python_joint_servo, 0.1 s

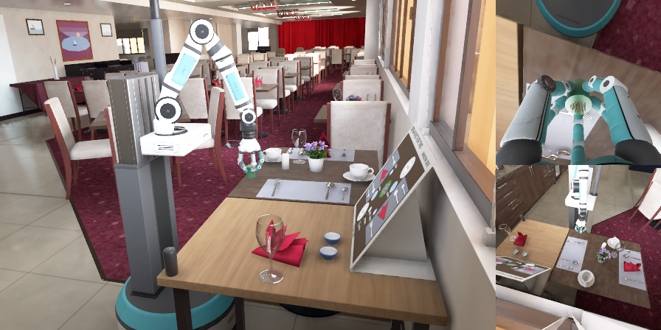R joints -23 22 138 -1 20 -30, 380 131 87, 0 -1 -100, 59 81 -1, 35, tips 0 -24 146, 23 -8 146, 15 21 146, -16 22 146, -24 -8 146. Torso joints 674. Base. Camera 885 -1552 659, -28 91 -30, 96 28 -4
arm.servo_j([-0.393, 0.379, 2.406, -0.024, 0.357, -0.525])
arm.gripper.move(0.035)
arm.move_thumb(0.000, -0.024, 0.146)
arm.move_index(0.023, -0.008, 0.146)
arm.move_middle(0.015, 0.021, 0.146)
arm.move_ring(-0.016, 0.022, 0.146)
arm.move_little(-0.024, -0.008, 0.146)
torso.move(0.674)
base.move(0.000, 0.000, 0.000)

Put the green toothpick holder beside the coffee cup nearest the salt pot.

arm.servo_j([-0.531, 0.411, 2.340, 0.004, 0.388, -0.414])
arm.gripper.move(0.020)
arm.move_thumb(0.000, -0.013, 0.142)
arm.move_index(0.010, -0.004, 0.140)
arm.move_middle(0.006, 0.009, 0.139)
arm.move_ring(-0.007, 0.009, 0.139)
arm.move_little(-0.010, -0.002, 0.139)
